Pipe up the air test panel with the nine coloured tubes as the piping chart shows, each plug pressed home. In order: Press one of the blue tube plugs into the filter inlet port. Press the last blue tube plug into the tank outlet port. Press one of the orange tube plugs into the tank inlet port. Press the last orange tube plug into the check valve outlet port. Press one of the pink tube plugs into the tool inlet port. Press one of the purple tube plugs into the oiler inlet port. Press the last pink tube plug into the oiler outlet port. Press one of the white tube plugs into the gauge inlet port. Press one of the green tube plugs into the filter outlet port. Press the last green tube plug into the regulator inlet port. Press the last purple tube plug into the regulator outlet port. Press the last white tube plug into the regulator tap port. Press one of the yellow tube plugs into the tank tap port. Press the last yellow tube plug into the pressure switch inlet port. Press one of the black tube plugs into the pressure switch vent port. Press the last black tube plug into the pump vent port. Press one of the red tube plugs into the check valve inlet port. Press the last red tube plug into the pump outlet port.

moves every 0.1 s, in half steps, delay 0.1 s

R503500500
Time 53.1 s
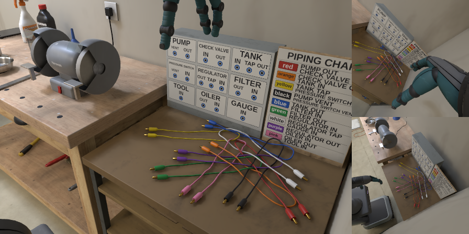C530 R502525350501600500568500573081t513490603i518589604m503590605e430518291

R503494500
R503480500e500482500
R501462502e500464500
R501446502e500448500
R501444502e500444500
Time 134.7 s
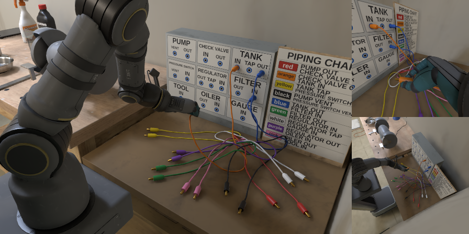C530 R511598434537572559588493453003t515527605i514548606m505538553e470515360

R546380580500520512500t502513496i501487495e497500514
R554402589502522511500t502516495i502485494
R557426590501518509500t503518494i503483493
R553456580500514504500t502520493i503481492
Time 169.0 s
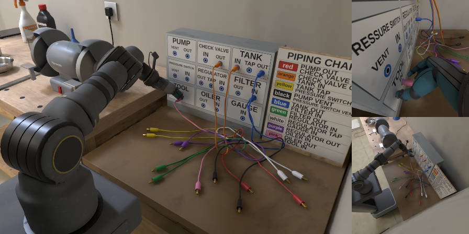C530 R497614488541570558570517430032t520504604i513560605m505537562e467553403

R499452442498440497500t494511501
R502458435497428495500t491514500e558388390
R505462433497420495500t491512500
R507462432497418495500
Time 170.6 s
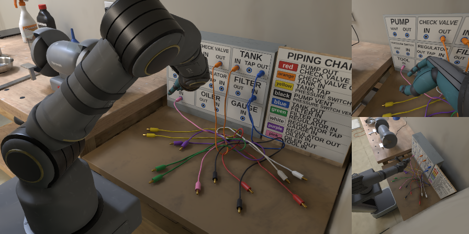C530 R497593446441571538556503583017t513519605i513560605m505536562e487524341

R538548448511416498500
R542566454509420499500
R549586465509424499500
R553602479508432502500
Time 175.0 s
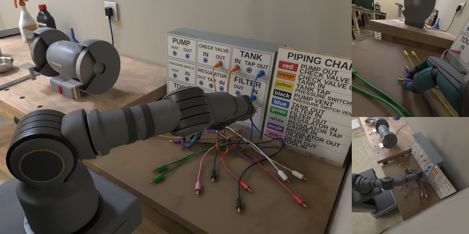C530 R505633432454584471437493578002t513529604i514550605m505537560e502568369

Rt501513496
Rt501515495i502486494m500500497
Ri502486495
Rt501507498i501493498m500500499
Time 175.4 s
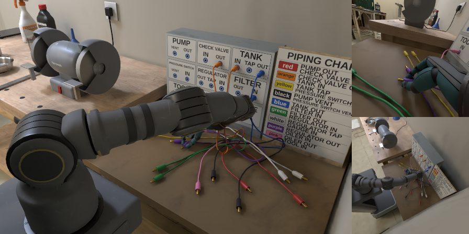C530 R505633432454584471437493578002t513529604i513549605m505537557e502568369

Rt500499500i501500500m500500502
Ri500501500m500500502
Rt500498500i500502500
Rt500498500
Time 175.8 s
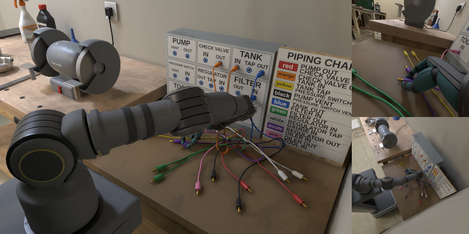C530 R505633432454584471437493578004t513527604i514551605m505537558e502568369

hold
hold
hold
R500500500
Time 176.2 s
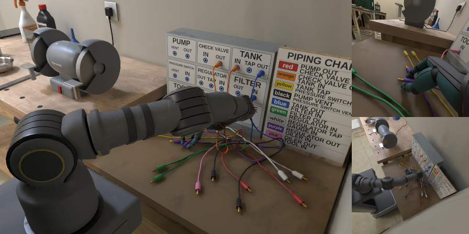C530 R505633432454584471437493578006t513526604i514552605m505537558e502568369

R500504500
hold
R500504500
hold
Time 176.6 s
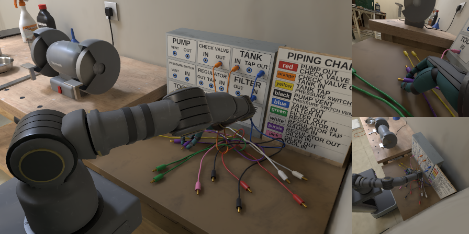C530 R505634432454584471437493578006t514526604i514552605m505537558e502568370

hold
hold
Rt498502500i499498500m500500504
Rt499504500i500496500
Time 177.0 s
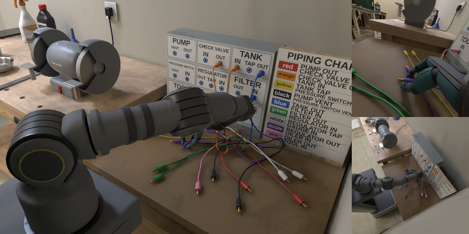C530 R505634432454584471437493578006t514526604i514552605m505537558e502568370

Rm500500504
Rt499500500i500499500
Rt499507498i501492497m500500499
Rt500514495i502485494m500500497
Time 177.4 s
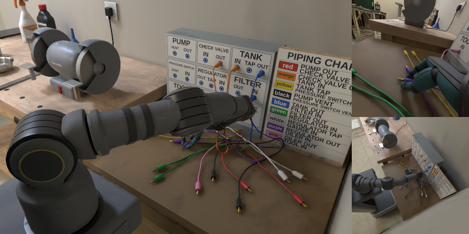C530 R505634432454584471437493578005t514527604i513551606m505537562e502568370

Rt501520493i504481492
Rm500500497
Ri502482492m500500497
hold
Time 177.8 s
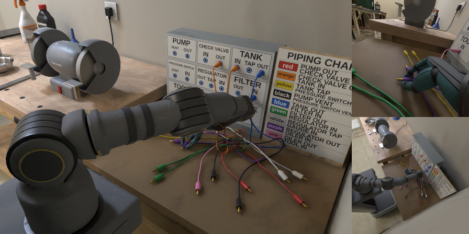C530 R505634432454584471437493578001t514529604i523547605m505537559e502568370

Rt502518493i495482492m500500497
Ri501482492
hold
Rm500500498
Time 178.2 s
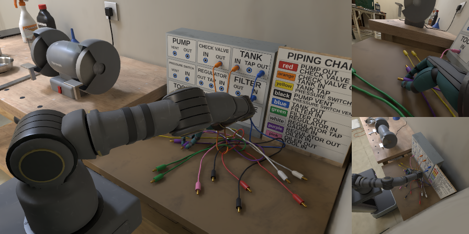C530 R505634432454584471437493578002t514529604i518549605m505537556e502568370

hold
Rt503518493i495482491m500500498
hold
Rt505518493i496481491m500501499
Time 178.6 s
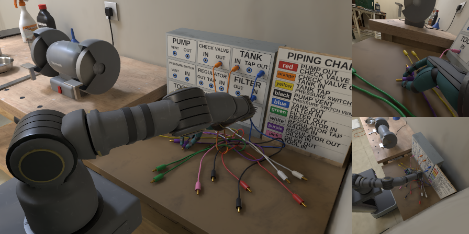C530 R505634432454584471437493578001t514529604i519548605m505537554e502568370

Rt505519492i499482491
R500498500
R502490499t503517493i502485494
R504474502t500513495i501489496
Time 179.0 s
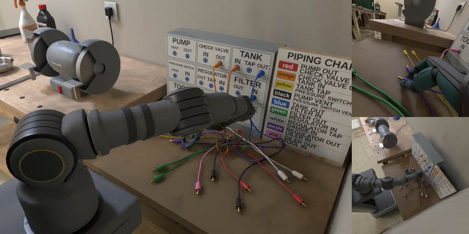C530 R505634432454584471437493578002t518529604i514549605m505538553e502568369

R508458505t498507498i500494498m500500499
R509436506500510500500t497507498i500493497
R508416502498520501500
R505400497498540501500t498507498e509418428
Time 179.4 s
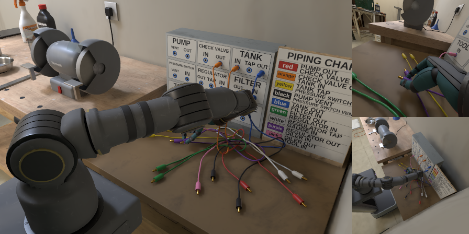C530 R506626433453584472440493579003t517529604i513550605m505538552e502562367

R496390490497556502500
R493396488497568502500i501491498
R492408491496576505500t500510497i502489497m500500501
R496428500497580507500t500512496i502487496
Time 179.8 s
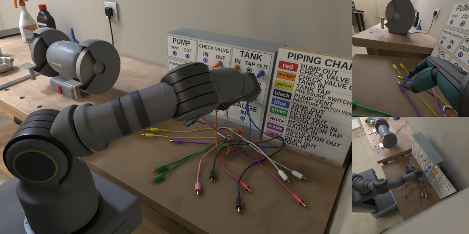C530 R505608433446583487468494594003t516529604i513550605m505538552e501544351

R501444509497582507500t501514495i503485494
R504458514499582506500t500512496i502488495
R505466518499582506500t500510496i502490496
R503470519500582504500t500511496i501489496
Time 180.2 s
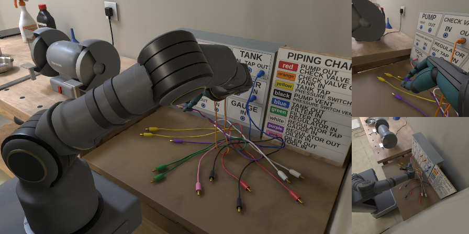C530 R505599435443581513515495599003t516529604i514549605m506538553e493531340

R498476520500582504500t500510497i501490497
R495480518500582504500t500508498i501492498
R490486518500582504500i502491497
R487490517500584504500t500509497i502490496
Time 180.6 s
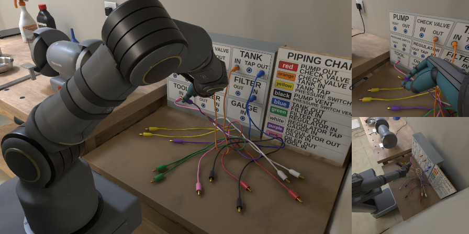C530 R505595439453579539560496580003t515529604i513550606m506538553e483521337

R482494516502584503500t500511496i502488495
R479498516502582503500t501513495i502486494
R478504514502582503500t501515494i502484494
R481518519504582502500t502517493i503483493
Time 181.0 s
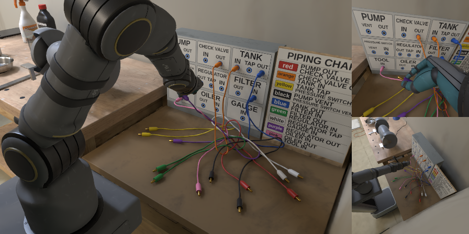C530 R502594442474578557590498543003t515529604i514549605m506538553e474513342

R486532526504582502500t501518493i503482492
R496554535503582501500
R504574544503582501500i499480491e575580626
R512592552503582501500t505517493e575608644
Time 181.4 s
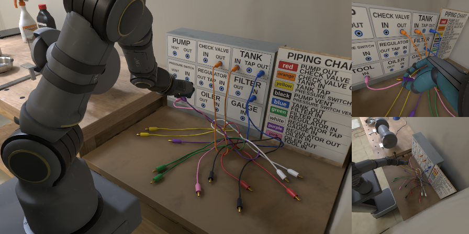C530 R502599447503576565600499496000t511531603i523547605m506538553e478518358

R516602556502580499500t509517493i495482491e555624650
R522596557502572499500t510518493i499481491
R530582559501560497500i502482492
R539558554501542497500
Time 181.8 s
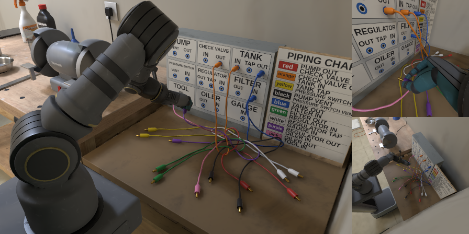C530 R506615456531575559588500452002t516529604i515548605m506538553e485538381

R546536547502524499500
R550518527t501519492i503484493
R555506505
R554502485500500500500t499517493
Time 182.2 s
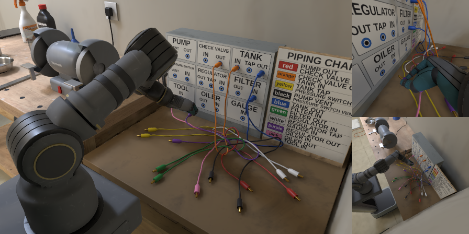C530 R513621463540574553580500440000t519530604i513548605m506538553e485546387

R556500472t498511496i502489496m500500499
R549500473t497506498i501494498
R544498479i501493498
R532498491t497507498
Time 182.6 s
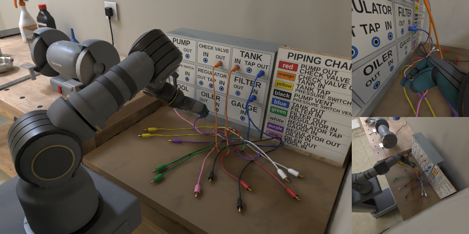C530 R522621459540575553580500440002t518529604i513549605m506538552e488544383

R521498499
R512500504
hold
R503500501
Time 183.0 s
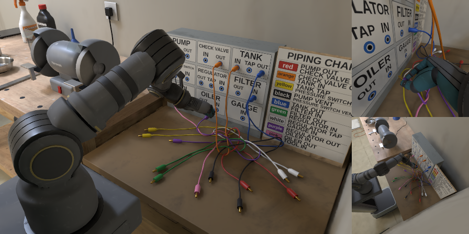C530 R525621459540575553580500440002t517529604i513549605m506538552e488545383

Rt497508497i501492497
hold
hold
hold
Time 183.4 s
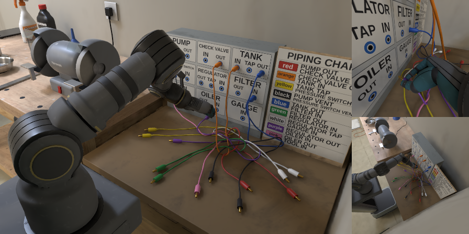C530 R526621459540574553580500440000t515531603i514547604m506538552e488545383

Rt499505499i501495499m500500501
Rt498494502i499505502m500499505
Rt499498502i500501502m500499510
Rt499500502i500500502
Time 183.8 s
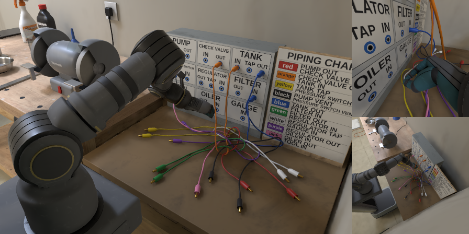C530 R526621459540574553580500440000t513532603i514545604m506537555e488545383

Ri500497500
Rt499504500i500496499
Rt500503499i501495499
Rt501510496i502489496m500500499
